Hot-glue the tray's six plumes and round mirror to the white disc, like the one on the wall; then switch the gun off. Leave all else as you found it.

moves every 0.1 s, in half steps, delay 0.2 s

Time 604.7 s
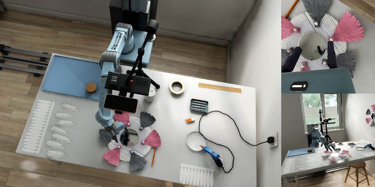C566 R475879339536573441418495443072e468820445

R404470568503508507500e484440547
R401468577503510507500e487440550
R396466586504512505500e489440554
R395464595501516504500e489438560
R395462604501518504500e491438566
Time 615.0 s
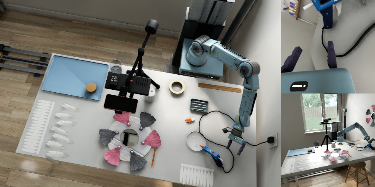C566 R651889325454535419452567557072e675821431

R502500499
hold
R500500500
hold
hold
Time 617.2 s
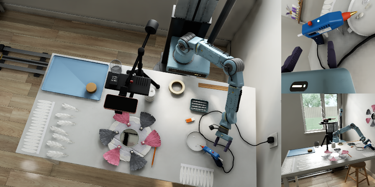C566 R631890330454534418453569555072e652822436

R484528448
R483522455
R484516463500500500491
R493508475
R502504484498500501485
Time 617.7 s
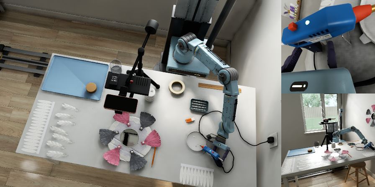C566 R627898316455534418452569555072e647835427

hold
R506498498499498498490
R506496498502498499490
R505496496502500499490
R506494493500500500490
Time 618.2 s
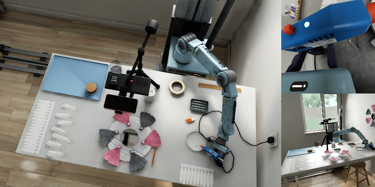C566 R627898313455534417453570554054e645838425

R506494493501500502490
R505494496501500502490
R501496497500500500490
R499498498500500500490
R500498500500500500490
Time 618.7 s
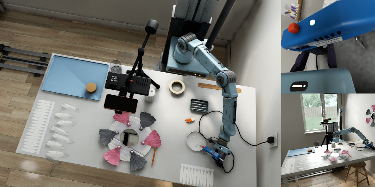C566 R628897312455534417452569554047e644839424

R500500500501500502490
R500500500503500501490
hold
hold
R498502501500500500510
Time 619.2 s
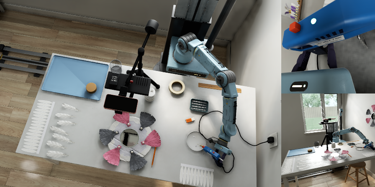C566 R628897312455534417453569554044e644839424

R498502501500500500503
R500496500501500502500
R500468500
R496440500
R478424498499500496492
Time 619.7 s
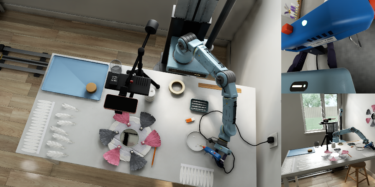C566 R628896312455534417452569554052e644839424

R457424495500500494500
R436424495499502492500
R425428495498502490500
R417428491498502490500
R415428492498502490506
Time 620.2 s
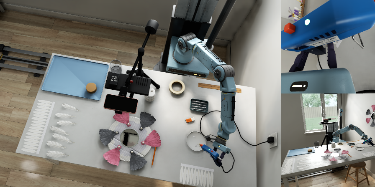C566 R618877311456535418456572554050e637825426

R416428494498502488500
R418428493498502488504
R417430491498502488500
R411434491498502488500
R410442494496500489500
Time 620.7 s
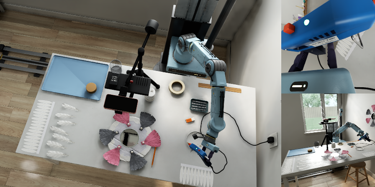C566 R595857309458539418465577554050e620812428

R405446494496500489500
R402458495496502489500
R395470495496502489500
R392486497494500490500
R390500497492498490500
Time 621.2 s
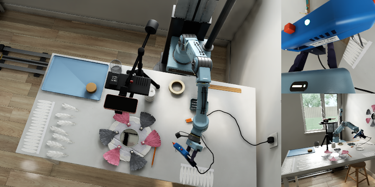C566 R569843307461540417474582551050e599807429

R395516500492498490500
R397532501492500490500
R402546501491500493500
R407552504492498495500
R413558503492498495500
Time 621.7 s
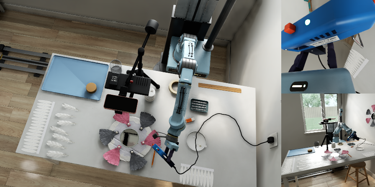C566 R540847307466537414482587545050e579811429

R412564504492498495500
R417566502492498495500
R414562505490500495500
R414564505490500495500
R422560502492498495500
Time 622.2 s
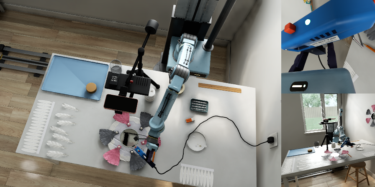C566 R516864308469532410486591538050e570824424

R437546503494498496500
R456532504495500498500
R479516502
hold
hold
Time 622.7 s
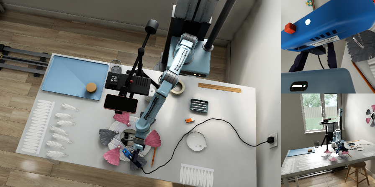C566 R500877309471527408488594532050e557840423

R500498500
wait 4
R502498499
hold
R503498501
hold
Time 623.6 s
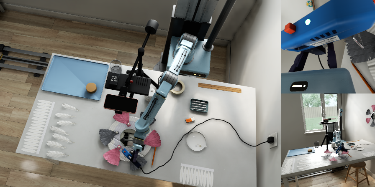C566 R500877309471527408488594532050e556842423

hold
hold
R500504500
R500518500
R498532501501500497500
R498534501
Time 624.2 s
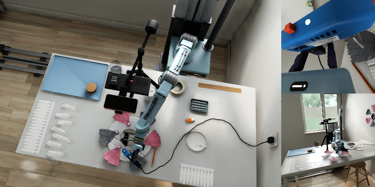C566 R500877309471527408488594532050e556841423

R498528501
R500516500
hold
hold
R500500500500500500490
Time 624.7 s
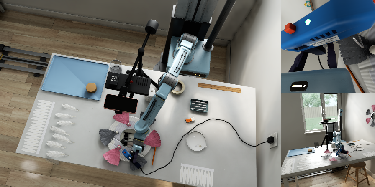C566 R499885309471528409490594532050e556845422

hold
R500500500500500500507
R500498500500500500510
R500498500500500500491
R500498500500500500490
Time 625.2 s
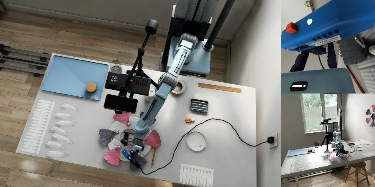C566 R499885309471528409490594532053e556846422

R499498503500500500490
R494486511
R487472522
R475474542
R468490557
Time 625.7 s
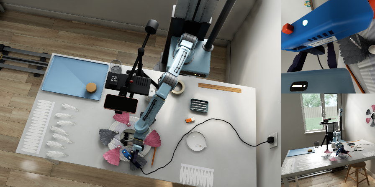C566 R499884310471529409490594533053e556844422

R464506563500500500490
R470518556
R476522544500500500496
R484516530
R491508516
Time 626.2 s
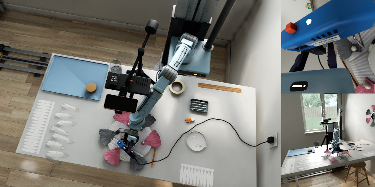C566 R491882324471528409490594532049e553833428

hold
hold
R500500500500500500490
R500500500500500500490
R500500500500500500497
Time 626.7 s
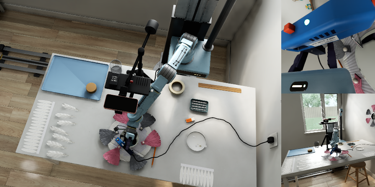C566 R489885329471528408490594532051e552832429

hold
hold
hold
R501496502
R506484510500500500494
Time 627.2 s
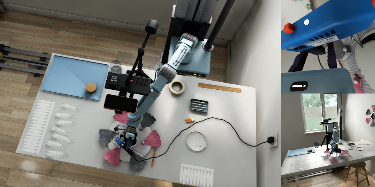C566 R489885328471528408490594532051e552832429

R513472523
R525476542
R535490557
R536506561
R533518554
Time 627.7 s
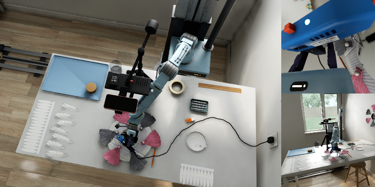C566 R492881334471528408490594532050e554824431

R527522543
R518516530
R508510516
hold
hold
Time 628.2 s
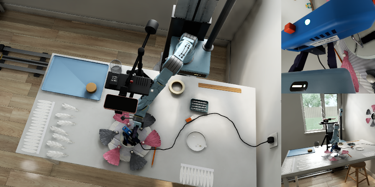C566 R500884347471528409490594532050e559815434

R500500500500498500490
hold
R500500500500500500500
R500498500500500500490
hold
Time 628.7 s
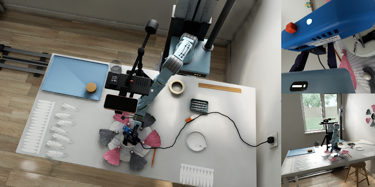C566 R500885347472528408490594532047e558815434

R500500500
hold
hold
R500498500500500500510
hold
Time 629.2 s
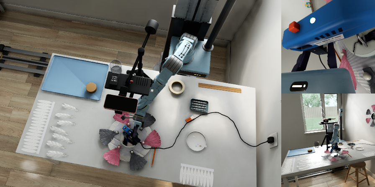C566 R500885347472528408490594532045e558815434

R500498500500500500490
hold
hold
hold
hold
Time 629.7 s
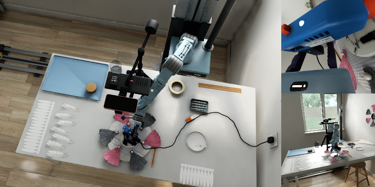C566 R500885347472528408490594532054e558815434

hold
R500500500500500500494
R500494500
R503468501
R512440498501500502500
